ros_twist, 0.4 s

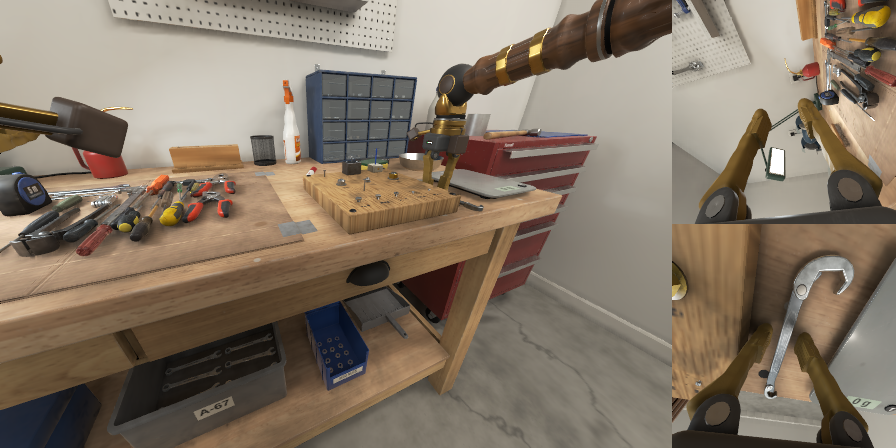R 555 -462 13, 0 1 -100, 0 -100 -1, 30. L 459 131 184, 99 14 0, 0 0 -100, 36. Camera 173 -36 172, 82 -36 -44, -40 -92 1

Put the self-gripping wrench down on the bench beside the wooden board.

right_twist: {linear: {x: -0.011, y: 0.000, z: 0.093}, angular: {x: -0.01, y: -0.04, z: -0.02}}
right_gripper: {position: 0.030}
left_twist: {linear: {x: 0.000, y: 0.000, z: 0.000}, angular: {x: 0.00, y: 0.00, z: 0.00}}
left_gripper: {position: 0.036}
